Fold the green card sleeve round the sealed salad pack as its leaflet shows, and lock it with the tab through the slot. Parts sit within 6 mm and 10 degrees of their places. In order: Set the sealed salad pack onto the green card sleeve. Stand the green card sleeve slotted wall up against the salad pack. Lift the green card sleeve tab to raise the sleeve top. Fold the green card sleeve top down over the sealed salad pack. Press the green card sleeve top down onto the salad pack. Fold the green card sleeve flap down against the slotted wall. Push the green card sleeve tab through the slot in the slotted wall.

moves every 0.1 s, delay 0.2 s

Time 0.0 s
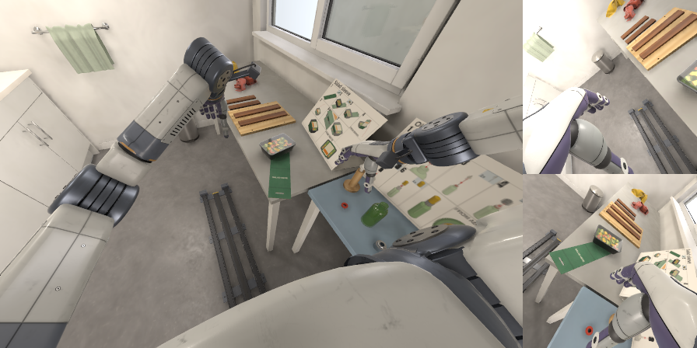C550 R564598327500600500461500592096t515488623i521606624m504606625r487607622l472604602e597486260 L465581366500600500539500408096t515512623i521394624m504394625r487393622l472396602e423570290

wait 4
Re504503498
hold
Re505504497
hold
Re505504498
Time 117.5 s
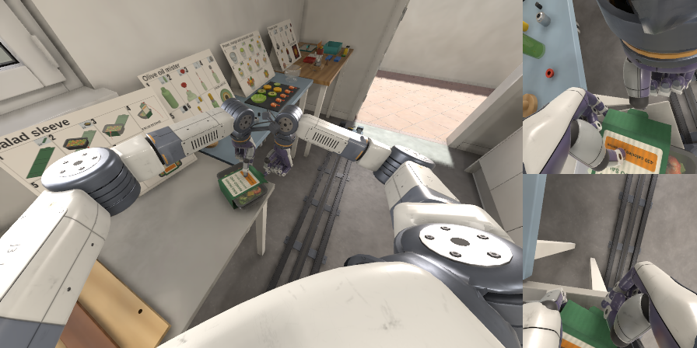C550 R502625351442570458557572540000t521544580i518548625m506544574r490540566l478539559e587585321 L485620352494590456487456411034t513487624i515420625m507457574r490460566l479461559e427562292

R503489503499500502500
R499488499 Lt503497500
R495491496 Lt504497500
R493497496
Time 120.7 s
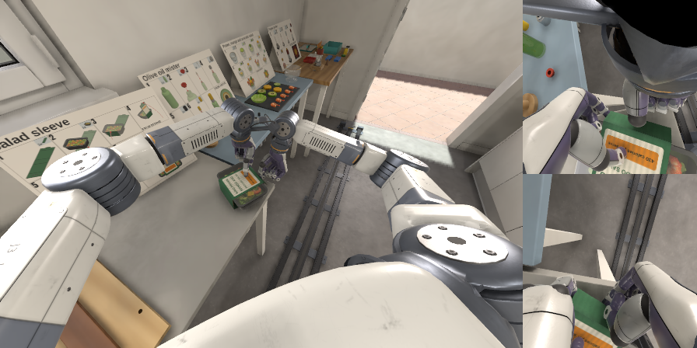C550 R496627347437563455551578536000t521544580i517551625m506544574r490540566l478539559e586588320 L485620352493590456487456411033t515486624i515420626m507457574r490460566l479461559e427562292

R500499500494500509500i500496499
R501500501494500508500
R500500501495500507500i500496499 Lt501493500
R500500501497500504500 Li500502499
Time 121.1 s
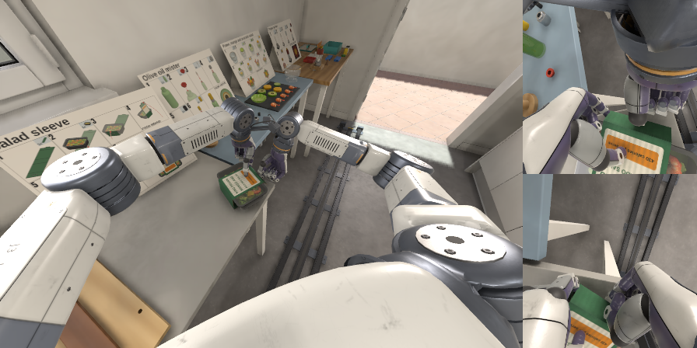C550 R495626346431553451543585531000t521544580i517549625m506544574r490540566l478539559e588588318 L485619352494590456487456411033t515486624i515420626m507457574r490460566l479461559e427562292

hold
Ri500497499
Ri500498499
Lt503492500
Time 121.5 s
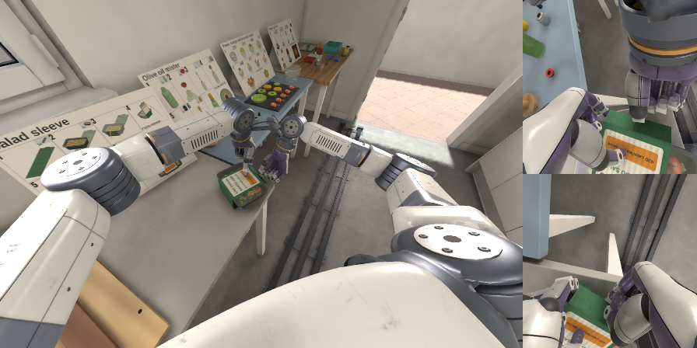C550 R495626347428546449537589527000t521544580i517547624m506544574r490540566l478539559e589589317 L485620352494590456487456411033t514487624i515421625m507457574r490460566l479461559e427562292

hold
Ri500499500
Lt504491500i500501501
L500504500502498500500t504494500i500497501
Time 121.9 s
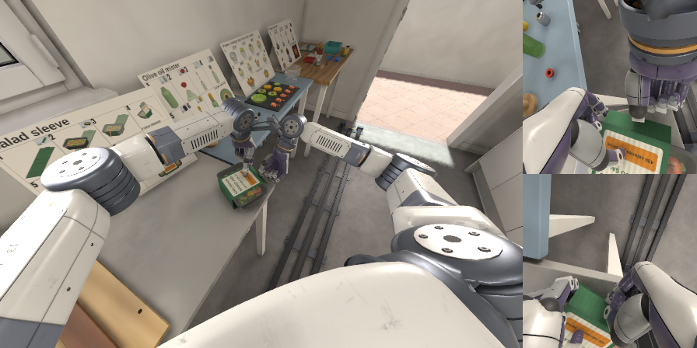C550 R495626347428546449538589527000t521544580i517546624m506544574r490540566l478539559e589589317 L485620352493590456487456411033t514487624i515422625m507457574r490460566l479461559e427562292

Ri499500500 L498504501504492500500t504495501
Ri500500499 L496504502505489500500i500497500
Ri500499500 L497505501504491499500t504495500
L499505500503497499500e494499499
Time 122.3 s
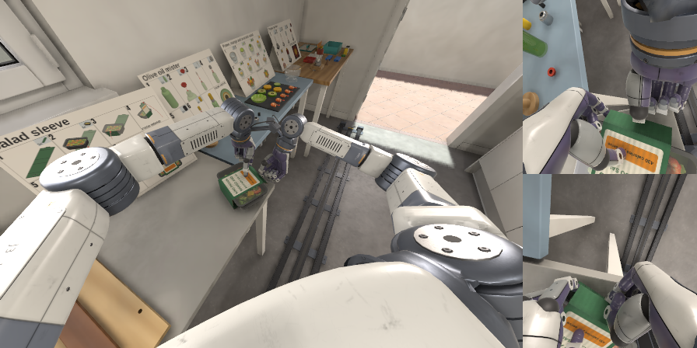C550 R495626347428546449537589527000t521544580i517547624m506544574r490540566l478539559e589589317 L485619352495590457490457410034t514487625i515419626m507457574r490460566l479461559e426562292

Ri499502501 L501504498506501499500
Ri500499500 L501502497510504500500t504495500
R500501500i500498499 L501501497512505499500
Ri500497499 L501501497512505499500t504495500
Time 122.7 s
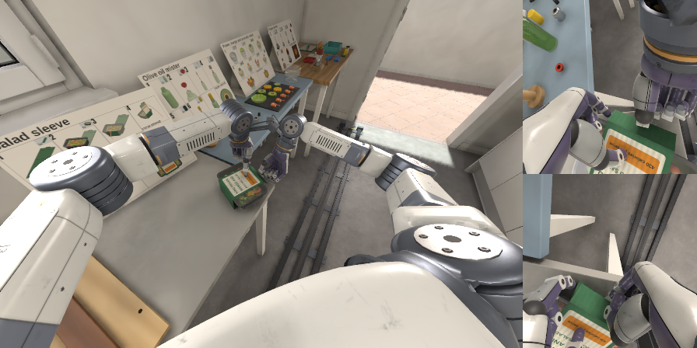C550 R495626347428546449537589527000t521544580i517549625m506544574r490540566l478539559e589589317 L484619353499592462496462408036t515488625i515418626m507457574r490460566l479461559e423561291

Ri500497499 L501501497512505499500
Ri500498499 L501502497511505499500t503496500
Ri500497499 Lt502497500
hold
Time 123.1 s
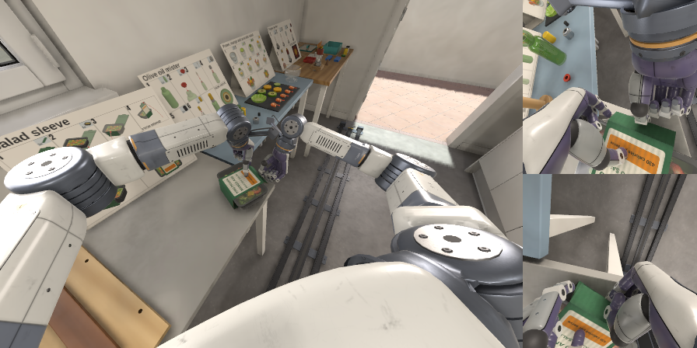C550 R495626347428546449537589527000t521544580i517549625m506544574r490540566l478539559e589589317 L485617352497597476489476404035t516487625i515418626m507457574r490460566l479461559e417560290

hold
L502506498501506500500t500493500i500504500
L503505496501513500500t499495500
L503506495500517500500i500505500
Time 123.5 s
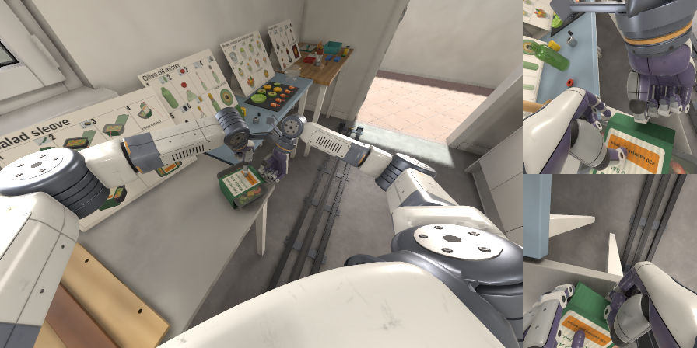C550 R495626347428546449537589527000t521544580i517548625m506544574r490540566l478539559e589589317 L485617352497598481486481403035t517487625i515418626m507457574r490460566l479461559e415560289

L503506494499517500500t499496500i500501500
L503506494499518501500i500499500
L502506495498518501500t499500500i500502500e500502500
L502507497497515502500t501489498i501515498m500500499r500500499l500500499e503499501
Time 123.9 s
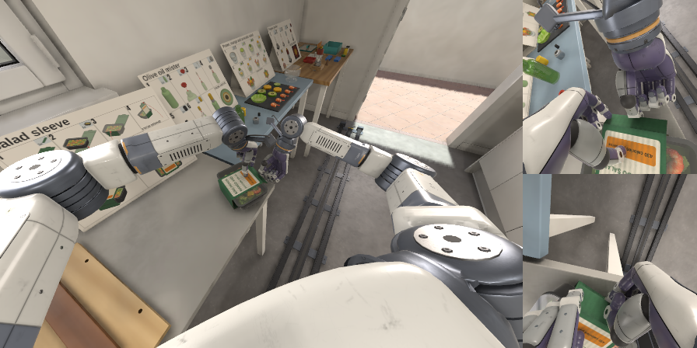C550 R495626346428546449537589527000t521544580i517547624m506544574r490540566l478539559e589589317 L486617351494598481467480408030t515484624i515422626m507457574r490460566l479461559e414561289

L502507498495512503500t502476495i503527494m500500497r500500497l501500497e509502503
Ri500499500 L502508499494510504500t503467490i504532489e511502503
L501508500494509504500t502475494i503520494m500500497r500500497l501499497
L501510500494508505500t501490498i501505499m500500497r500500497l501499497
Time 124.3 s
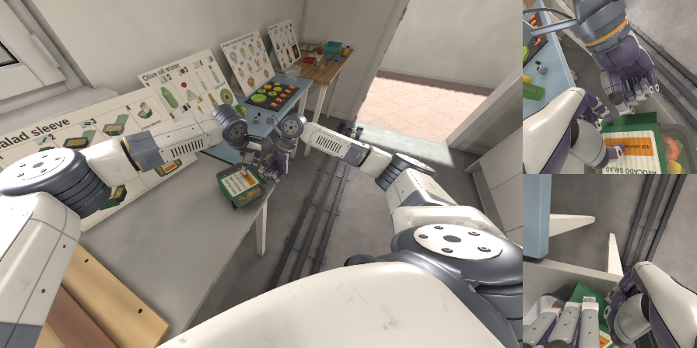C550 R495626346428546449538589527000t521544580i517548624m506544574r490540566l478539559e589589318 L488617349486597478450474418020t515479624i516432624m507457573r490460565l479461558e416560290

L501510499494508504500t500503502i499493503m500500497
L500510499496505503500t500509502i498486504m500500497r500500497l500500498
Lt500506502i498490503m500500497l500499498
Lt500515503i498488502m500500506r499500505l500501505
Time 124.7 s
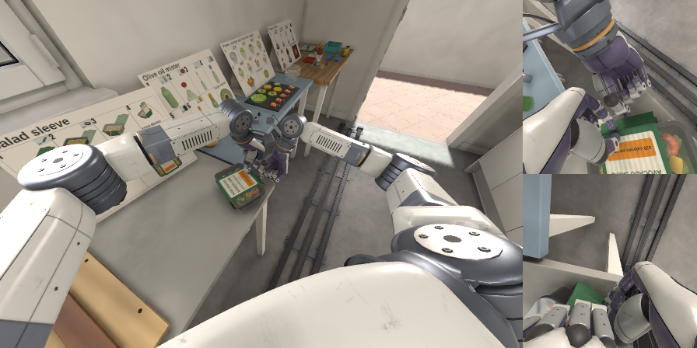C550 R495625347428546449538589527000t521544580i517547624m506544574r490540566l478539559e589589318 L488617349478593472442464427001t515466621i518444622m507457569r491460561l479460554e422559291

Lt500516503i499492501m500500506
Ri500501500 Lt501517503m499500506
L498506499t501511501r500500502
Ll500500501
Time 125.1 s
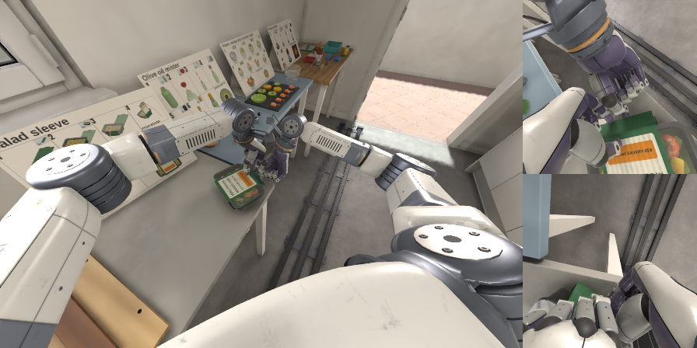C550 R495625347428546449537589527000t521544580i517546624m506544574r490540566l478539559e589589317 L488618349476593471441462428019t515477624i515428625m507457572r490460564l479461557e424560292

Lt501502500
Ri499502501 L500500500500500500500t501500501
Ri500501500 Lt501498501
Ri499502501 Lt501497500
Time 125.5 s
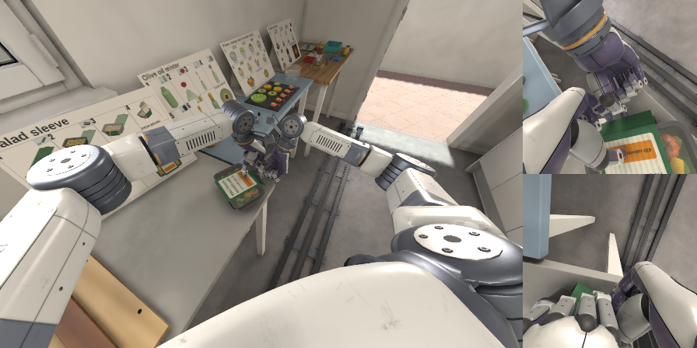C550 R495625346428546449537589527000t521544580i518546624m506544574r490540566l478539559e589589317 L488619349476593471441462428030t515487624i515426625m506457574r490460566l479461559e424560291

Ri499503501 Lt501496500
Lt501495500
Lt501494500
L499502499
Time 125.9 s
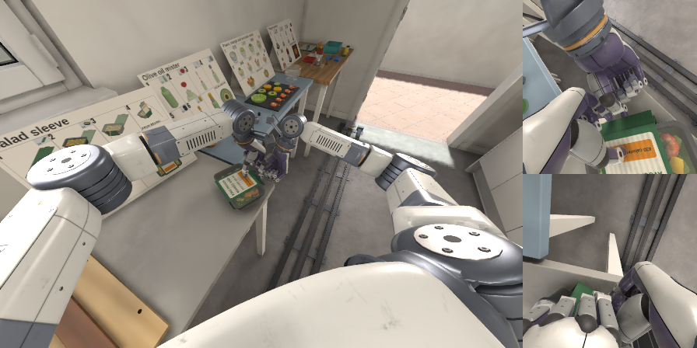C550 R495625346428546449537589527000t521544580i517548625m506544574r490540566l478539559e589589317 L488618349476593471441462428029t515485625i515426625m506457574r490460566l479461559e424560291

L499504498t500493499
R500501501i500499499 Lt500493499
Lt501493499
Ri500499499 Lt501493499
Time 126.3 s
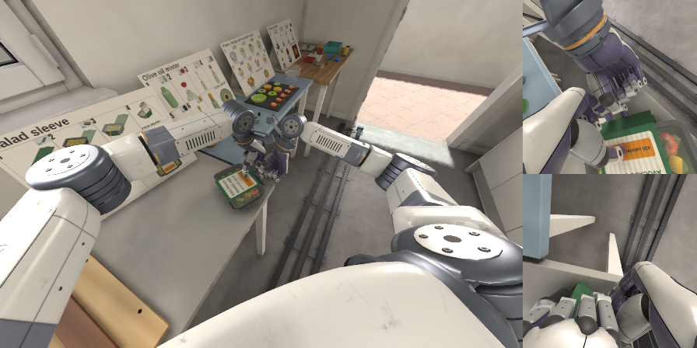C550 R495625347428546449537589527000t521544580i517550625m506544574r490540566l478539559e589589318 L488618348476593471441462428027t515483625i515426625m506457574r490460566l479461559e424560291

Ri499504501 L500505500501500499500t502492499
Ri500499500
Ri500498500 Lt502491499
Lt502490499
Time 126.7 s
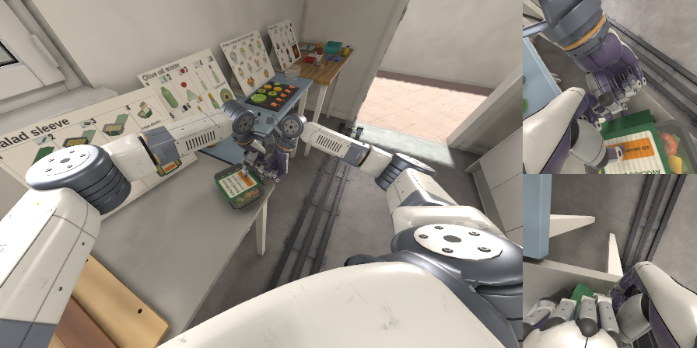C550 R495625347428546449537589527000t521544580i517551625m506544574r490540566l478539559e589589318 L488618348476593471441462428027t514483625i515426625m506457574r490460566l479461559e424560292

hold
Ri500498499 Lt502489499
Ri500498499
Ri500498499 Lt503488498
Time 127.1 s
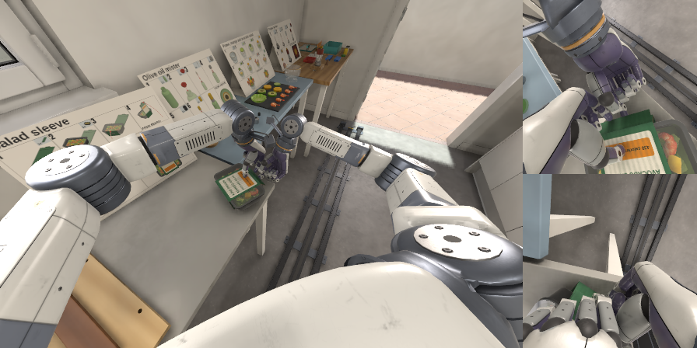C550 R495625347428546449538589527000t521544580i517549625m506544574r490540566l478539559e589589318 L488618348476593471441462428026t514483624i515426625m506457574r490460566l479461559e423560292

Ri500498499
Ri501497499 Lt503488498
L500505501t503488499
Lt503488499
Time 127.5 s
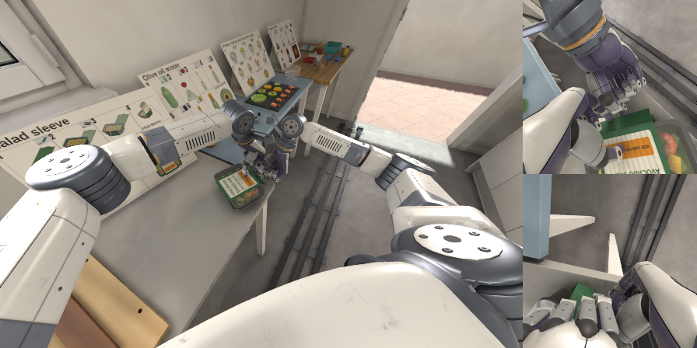C550 R495625347428546449538589527000t521544580i517548624m506544574r490540566l478539559e589589318 L488618348476593471441462428025t514482624i515426625m506457574r490460566l479461559e423560292

Ri500498500
hold
Ri500497499
R500502501i500499499 L499506501501499499500
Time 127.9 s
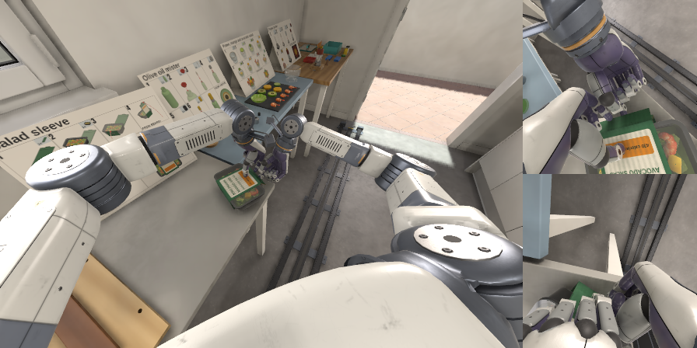C550 R495625347428546449538589527000t521544580i518548625m506544574r490540566l478539559e589589318 L488618349476593471441462428024t515481624i515426625m506457574r490460566l479461559e424560292

R501503501499500501500 L499506501501497499500t503488498
R501504501 L499506502501494499500
R501504501 L500506502501493499500
R500504501 L500506502501493499500
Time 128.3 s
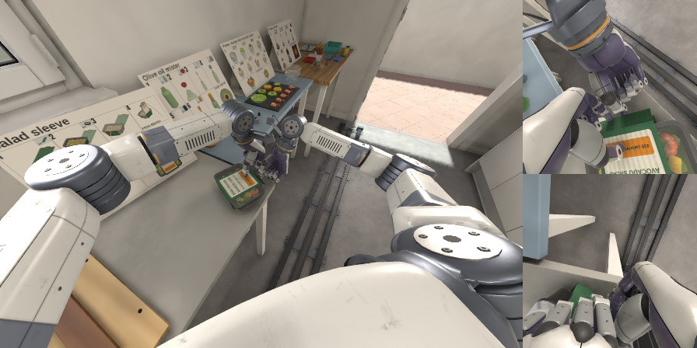C550 R496626347427545448537589526000t521544580i518545624m506544574r490540566l478539559e589589318 L488618349477593470443462427024t515481624i515426625m506457574r490460566l479461559e423560292

R500504501 L500506502501493499500
R500503501i499502501 L499507502501493499500
L499507502501493499500
Ri499503501 L499507502501494499500
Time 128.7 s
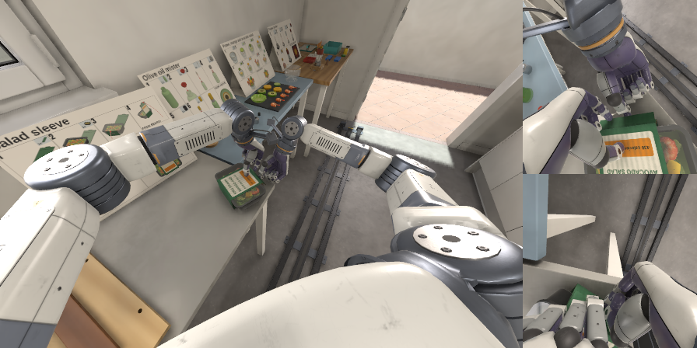C550 R496627347427545448537589526000t521543580i518545623m506543574r490540566l478539559e589590317 L488618349480593469450463421023t515479624i515426625m506457574r490460566l479461559e423560292

L499507502501495499500
Lt503490499
hold
hold
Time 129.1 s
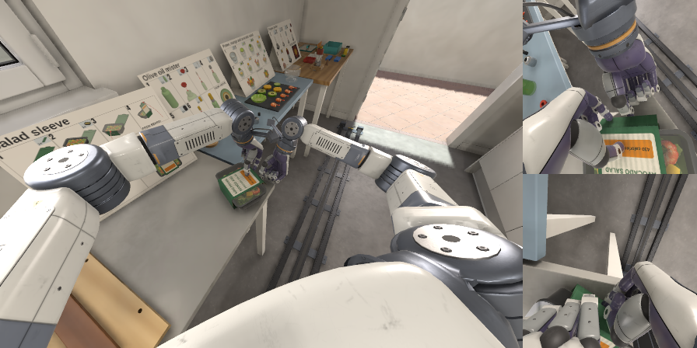C550 R496627347427545448537589526000t521544580i517547624m506543574r490540566l478539559e589590317 L488618350483593468456463418022t515479624i515426625m506457574r490460566l479461559e423560292

R500499501 L499508501500496500500t503491499
R499498500 L499508502499492501500t502491499
R499497500 L499508502499490501500
R499498501i500501500 L499508502499491500500t503491499
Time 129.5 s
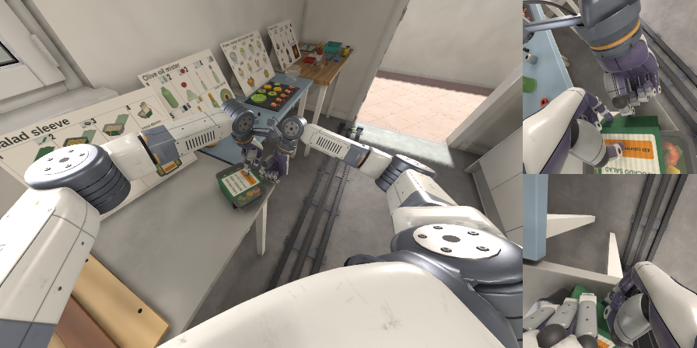C550 R496627347427545448537589526000t521544580i517547624m506543574r490540566l478539559e589590317 L488618350484593467459463417023t515479624i515426625m506457574r490460566l479461559e424560292

hold
L499507500500498500500
R500500501i500502501 Lt504491499i499501500
hold
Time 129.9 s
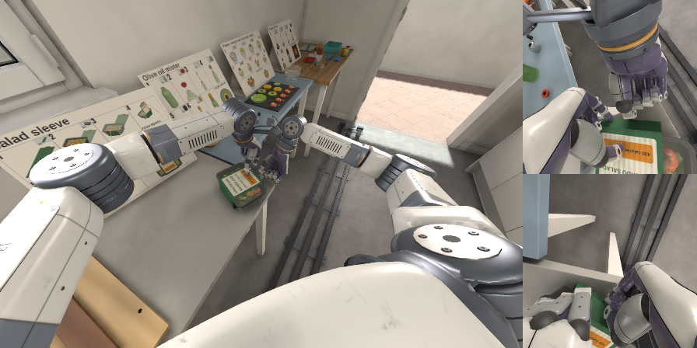C550 R495626347427545448537589526000t521544580i517547624m506543574r490540566l478539559e589590317 L488618351486592463467461414023t514480624i515426625m506457574r490460566l479461559e425559292

hold
hold
Ri500499500 L499508500500496500500
L498508501499493501500t505492499
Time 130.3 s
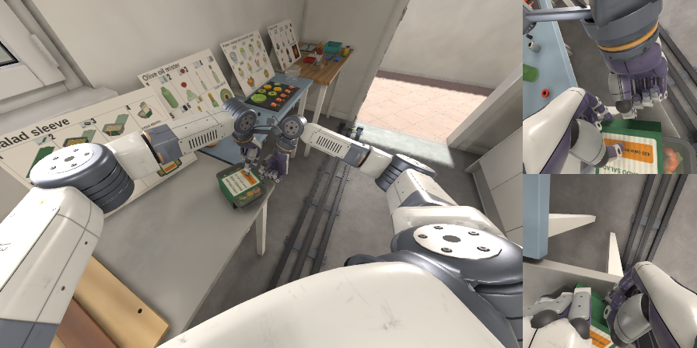C550 R495626347427545448537589526000t521544580i517549625m506543574r490540566l478539559e589590317 L488618351486592463467461414023t514479624i515426625m506457574r490460566l479461559e425559292

R499501500 L497508501498491501500
Ri500498499 L497508501497492501500
L498509500497492501500i500502500
R500501501i500498499 L497509500497493501500
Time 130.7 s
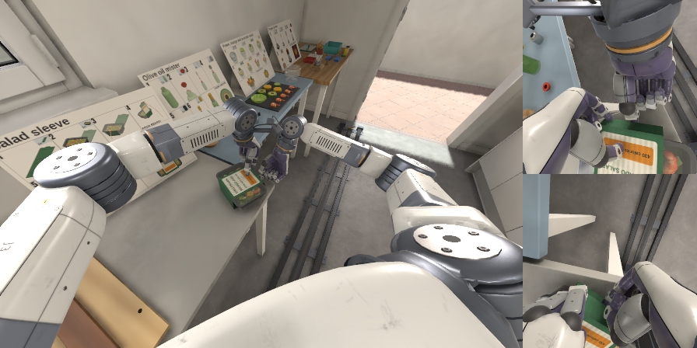C550 R495626347427545448537589526000t521544580i517549625m506543574r490540566l478539559e589590317 L487618351488591460475458413023t514480624i515426625m506457574r490460566l479461559e426559292

Ri500497499 L496509499497493501500
L495509499497493501500t506492499
Ri500497499 L496509500497493501500i499502500e502499500
L496509500497493501500e502500500
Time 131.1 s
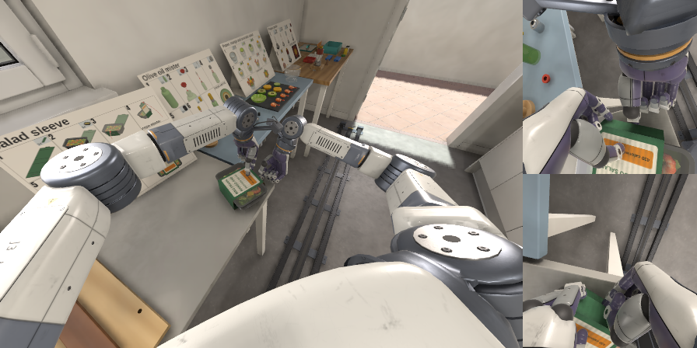C550 R495626347427545448537589526000t521544580i517548624m506543574r490540566l478539559e589590317 L487619351491589455483455413024t515480624i516426625m506457574r490460566l479461559e428560293

Ri500497499 L496508499498493501500i498502500
L496508499498493500500
L497508499499495500500
Ri500498499 L497507499500496501500t506490499
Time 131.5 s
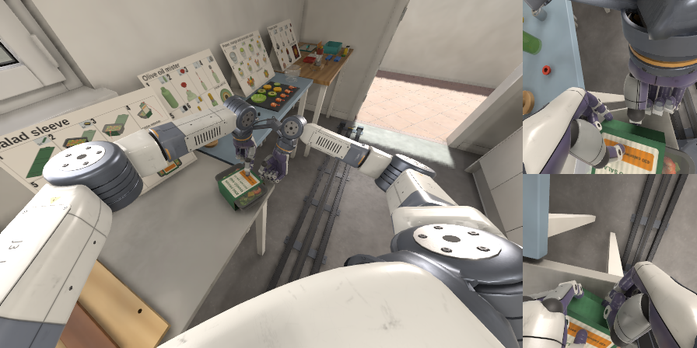C550 R495626347427545448537589526000t521544580i517547624m506543574r490540566l478539559e589590317 L486619351495588452490452413025t515481624i515426626m506457574r490460566l479461559e429559293

Ri500499500 L497507499500497501500t505489499
Ri500498499
Ri500499500 L498507499
Lt506488499
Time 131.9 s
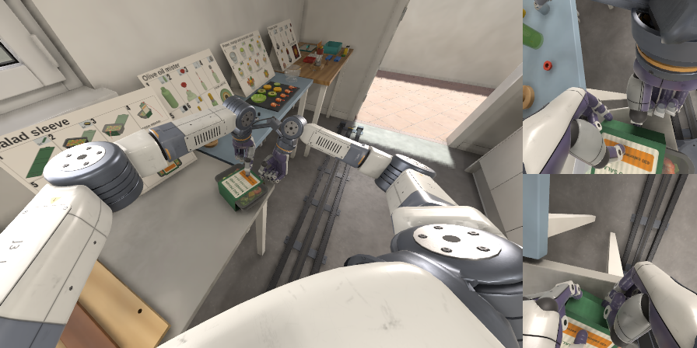C550 R495627347427545448537589526000t521544580i517548624m506543574r490540566l478539559e589590317 L486619351497587451494451413025t515482625i515426626m506457574r490460566l479461559e429559293

hold
R501500502501500499500
R503500503501500498500 Lt506488498i498503499
R505499504502500497500
R506498503502500497500
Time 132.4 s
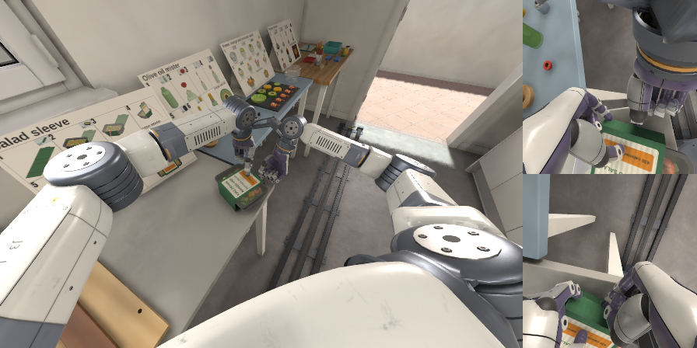C550 R495626347427546448537589527000t521544580i517548624m506543574r490540566l478539559e589590317 L486619351497587451494451413025t515481625i515426626m506457574r490460566l479461559e429559293

R505495501503500496500i500501500 Lt506487498
R504493499503500495500
R502493498503500496500
R500496497i500499500
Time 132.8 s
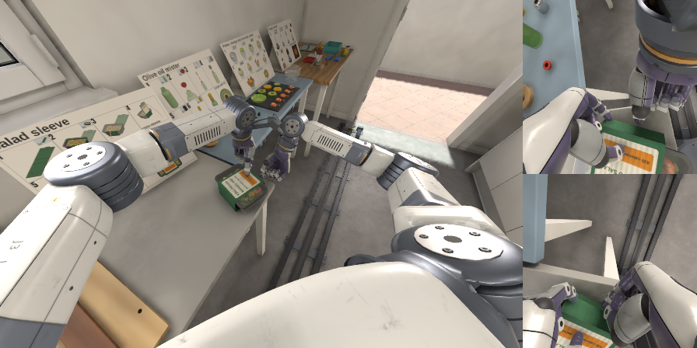C550 R498625348429550450541587529000t521544580i517546624m506543574r490540566l478539559e590588318 L486619351497587451494450413025t515482625i515426625m506457574r490460566l479461559e429559293

R498498497500500499500 Li499503499
R496500498500500499500i500499500
R496500499i500501500 Lt506486498
R496501499 Lt507486498i499504500
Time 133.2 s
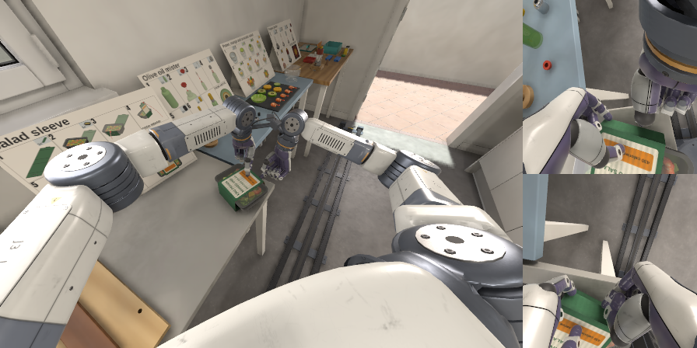C550 R498623346431554452544584531000t521544580i517547624m506543574r490540566l478539559e590587318 L486619351497587450494450413025t515481625i515426625m506457574r490460566l479461559e429559293

R497501499
R497501498
R496501498
R496501498i500501500
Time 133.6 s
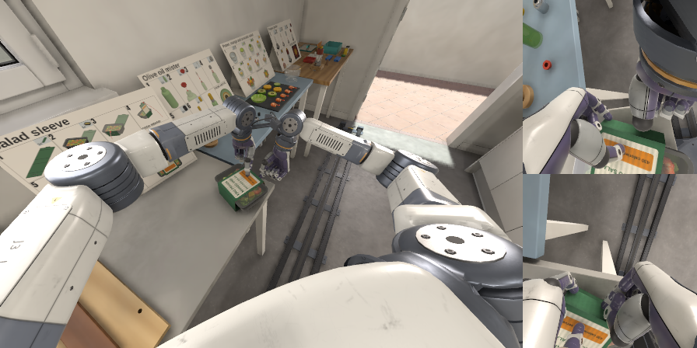C550 R497623346432555452545584532000t521544580i518546624m506543574r490540566l478539559e589587319 L486619351497587450494450413025t515481625i515426625m506457574r490460566l479461559e429559293

R496501498 Lt507485498
hold
hold
R498502502499497500500i499502501 L498506498t506485498i500506500
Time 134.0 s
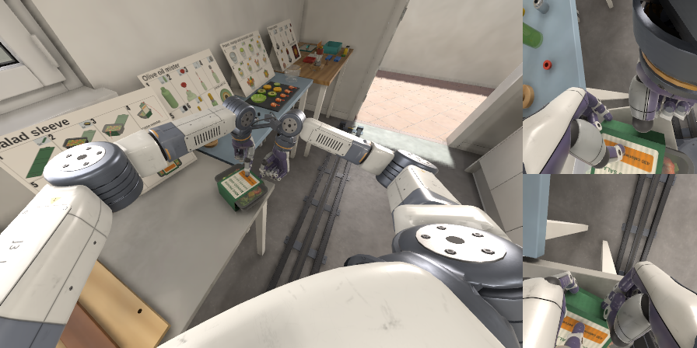C550 R497623346432555452545584532000t521544580i518546624m506543574r490540566l478539559e589587319 L486619351497587451494450413025t514482625i515426625m506457574r490460566l479461559e429559293

R499503505499494500500 L498506497500499500500t502486498i501509499r500500499l500500499
R500504507500492500500i499503501 L498506497499503500500t502479496i502518496m501500497r500500497l500500498
R501506507500493500500i499504501 L500506496499508501500t503473493i503525493l501500497
R500508506i500501500 L501506496499511501500t503474493i503523493m500500497r500500497
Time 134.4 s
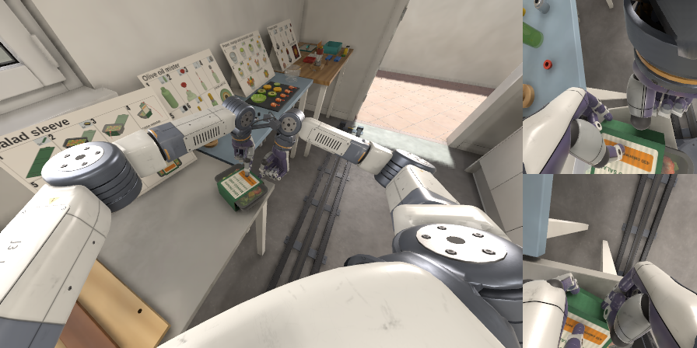C550 R496624346434555449544584533000t521544580i517546624m506543574r490540566l478539559e588587319 L486619351497587451494451413024t514481625i515426626m506457574r490460566l479461559e429559293

R498508503 L502506497499512500500t502476494i502521494m500500497r500500497l501499497
R496507501 L502506497499512500500t502478495i502519495m500500497
R495505499i500502501 L502506497500512500500t502479495i502518495m500500497r500500497l500500498
R495504498i500502501 L501506498501508500500t502480496i503517496m500500497r500499497l500500498
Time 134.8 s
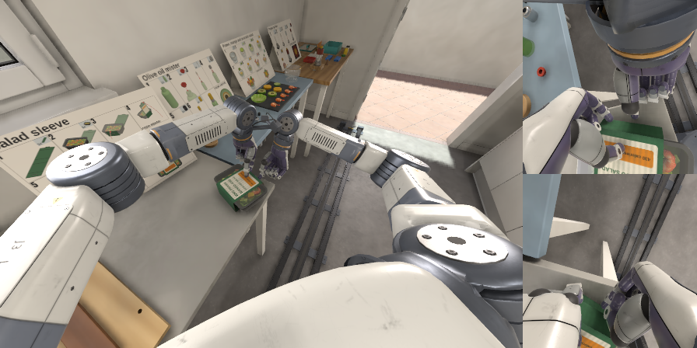C550 R497626348437554445541584536000t521544580i518546624m506543574r490540566l478539559e586588320 L486619350490586450483449416022t515480624i515429625m506457570r490460562l479461556e430560293

R496502497 Lt501484497i502513497m500500497l500499498
R496501496 Lt501488498i501508498m500499498r500499498
R496501497 Lt500492499i500504499r500498499
Lm500499501r500499501l500500501
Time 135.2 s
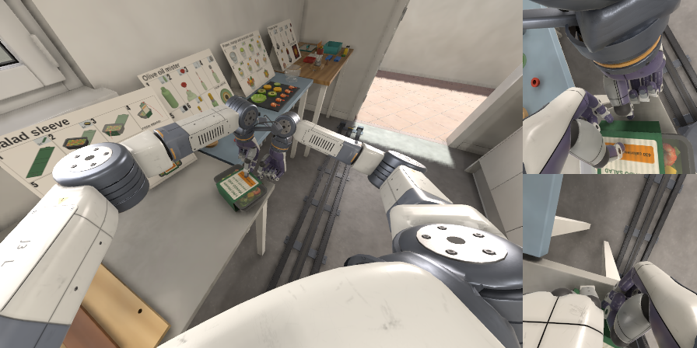C550 R495628347437555445541584536000t521544580i518547624m506543574r490540566l478539559e585589320 L486619349484585450474448419021t515480624i516430625m506457566r490459559l479460553e432560293

R499501500 Lm500500502
Lm500500502r500500502l500500502
hold
hold
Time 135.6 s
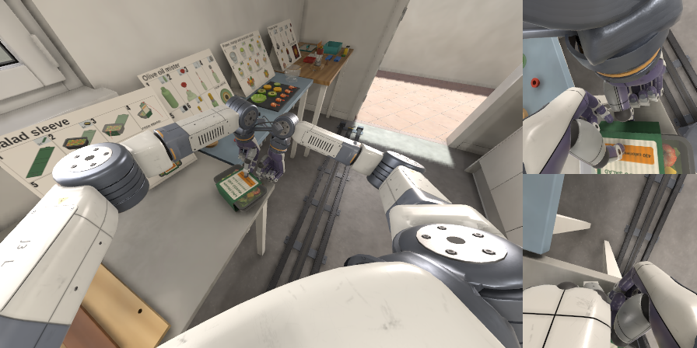C550 R494628346437555445541584536000t521544580i518547624m506543574r490540566l478539559e585589320 L486619349484585451474448419022t514481624i515430625m506456566r490458559l478460553e432560293

R499500500
R498500499 Lm500500501
R498500499500499501500
R498500499499499501500
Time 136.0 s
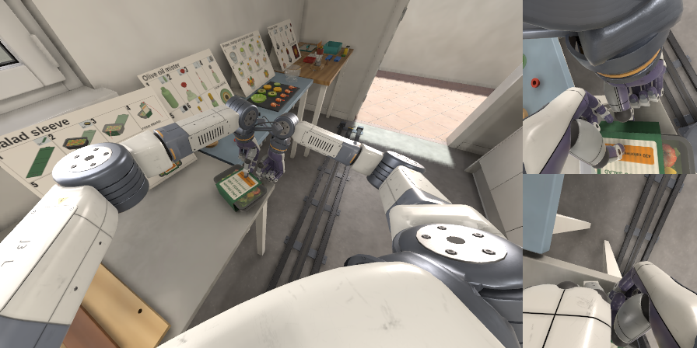C550 R494628346437555445541584536000t521544580i518547624m506543574r490540566l478539559e584589320 L486619349484585451474448419022t514481624i515431625m506456567r490458560l478460555e431560293

R499500500498500502500
R499499500497500503500i499500500
R499499500497500504500 Lm500500501r500501501
R499499500497500504500
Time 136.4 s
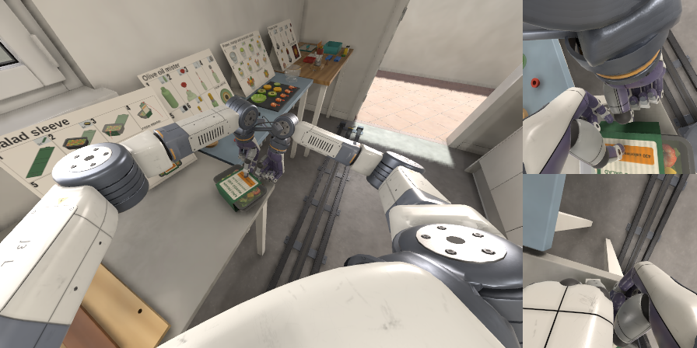C550 R493627345436552444540585534000t521544580i518548625m506543574r490540566l478539559e584590320 L486619349484585451474448419023t514481624i515431625m506456568r490458560l478460555e431560293

R499499500497500504500
R500499500497500503500
hold
Ri500497499
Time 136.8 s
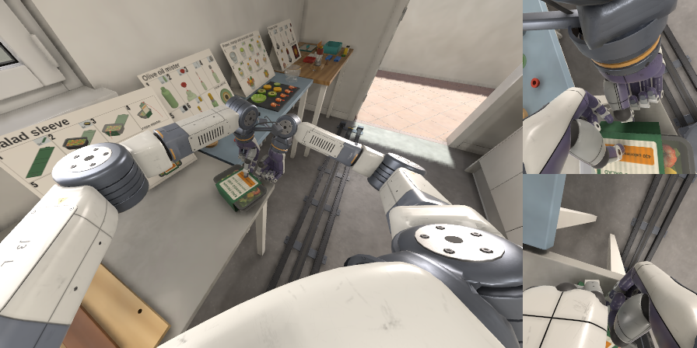C550 R493627345433547442535588531000t521544580i517550625m506543574r490540566l478539559e585590319 L486619349484585451474448419023t514481624i515431625m506456568r490459561l478460555e431560293

Ri500496499
hold
Ri501496499
hold
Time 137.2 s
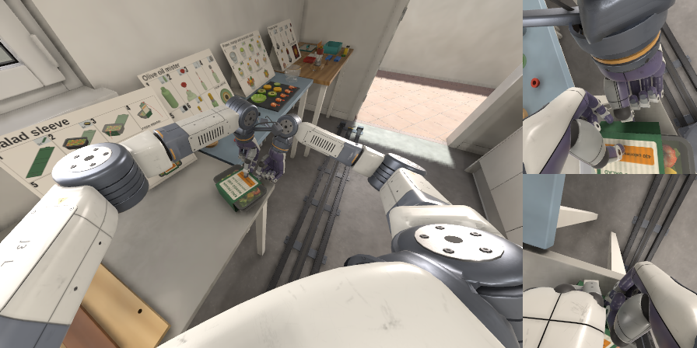C550 R493626345433546441534589530000t521544580i517549625m506543574r490540566l478539559e585591319 L486620349484585451474448419023t514481624i515431625m506456568r490459561l478460555e431560293

Ri500497499
Ll501500501
R499500501 L500505501501501499500t501493499i500501500m500500502r500500502l500500502
Ri500496499 L501505501502503499500t501496500i500498501r500500503l501502503
R500499501 L501505501502504499500t501497500i500497501m500500502r499499503l500502503
L501505501502504499500t501495500m500500502r500500502l500501503
